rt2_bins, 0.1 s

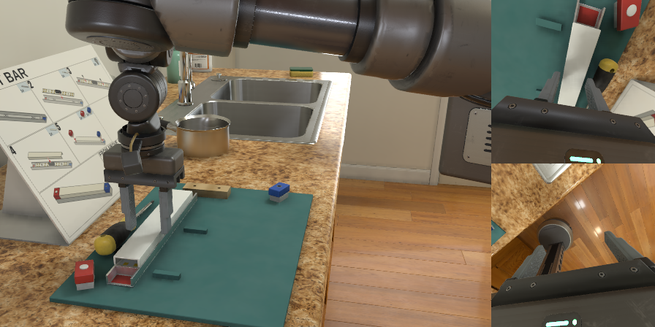R 409 -375 313, 0 0 -100, 0 -100 0, 110. L 517 337 53, 0 0 -100, 93 36 0, 47. Camera -13 859 427, 52 -78 -35, -83 -55 0

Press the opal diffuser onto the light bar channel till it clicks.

0 128 128 128 128 128 128 0 131 121 128 128 128 128 206
